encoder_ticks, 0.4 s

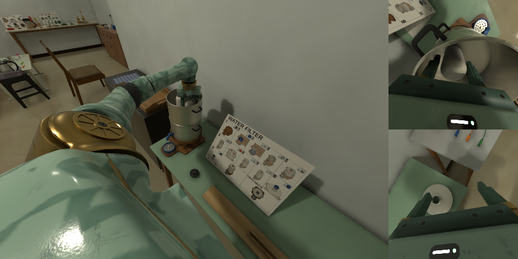R joints -22 39 23 129 49 -102 -97, 336 -511 248, 42 -43 -80, -71 -70 1, 110. L joints 50 65 -37 70 108 -115 75, 456 564 289, 1 0 -100, -66 76 0, 60. Torso joints 410. Base. Head 52 44. Camera 93 64 731, 44 56 -70, 79 -62 0
1801,2496,2309,3511,2604,882,948,110,2618,2786,1622,2844,3275,738,2904,60,410,0,0,2048,2638,2554

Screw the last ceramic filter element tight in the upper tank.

1802,2496,2309,3511,2604,882,949,110,2633,2802,1590,2853,3290,758,3251,60,410,0,0,2048,2637,2554
